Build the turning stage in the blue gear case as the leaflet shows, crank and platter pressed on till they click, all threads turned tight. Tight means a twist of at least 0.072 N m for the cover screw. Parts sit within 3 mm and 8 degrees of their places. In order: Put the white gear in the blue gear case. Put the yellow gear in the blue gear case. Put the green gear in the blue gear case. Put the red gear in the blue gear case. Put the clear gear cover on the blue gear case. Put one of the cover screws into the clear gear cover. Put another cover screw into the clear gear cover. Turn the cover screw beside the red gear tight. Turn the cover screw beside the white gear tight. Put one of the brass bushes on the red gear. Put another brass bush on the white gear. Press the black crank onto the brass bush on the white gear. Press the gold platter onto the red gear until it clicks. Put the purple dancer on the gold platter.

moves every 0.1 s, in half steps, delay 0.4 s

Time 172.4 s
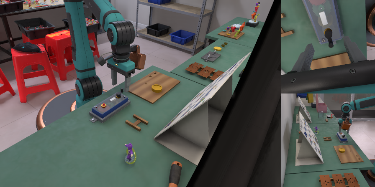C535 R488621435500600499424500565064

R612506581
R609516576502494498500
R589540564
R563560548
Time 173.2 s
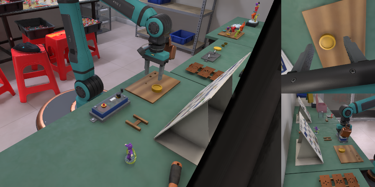C535 R524622459499600499421500561064

hold
hold
hold
R498506500
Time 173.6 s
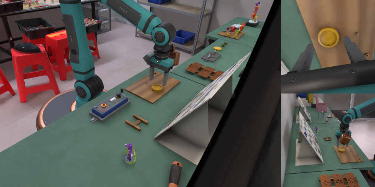C535 R529630463500600500421500561064

R498516500
R500532500
R500542502
R500540502
R498530502
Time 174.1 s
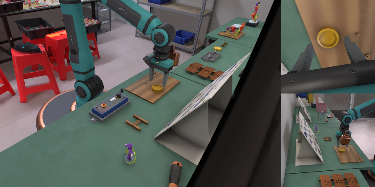C535 R529632463500600500421500561064

hold
R498506500
hold
R500500500500500500460
